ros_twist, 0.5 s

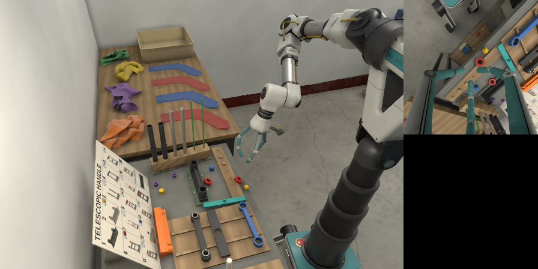R 353 -226 103, 27 12 -96, 87 39 30, 34, tips 0 -24 200, 20 12 200, -20 12 200. Base. Camera 610 594 951, -6 -76 -65, -100 10 -2

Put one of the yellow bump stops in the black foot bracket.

twist: {linear: {x: -0.033, y: 0.131, z: -0.090}, angular: {x: 0.10, y: -0.31, z: -0.36}}
gripper: {position: 0.035}
thumb: {thumb_x: 0.000, thumb_y: 0.000, thumb_z: 0.000}
index: {index_x: 0.000, index_y: 0.000, index_z: 0.000}
middle: {middle_x: 0.000, middle_y: 0.000, middle_z: 0.000}
cmd_vel: {linear: {x: 0.000, y: 0.000}, angular: {z: 0.000}}
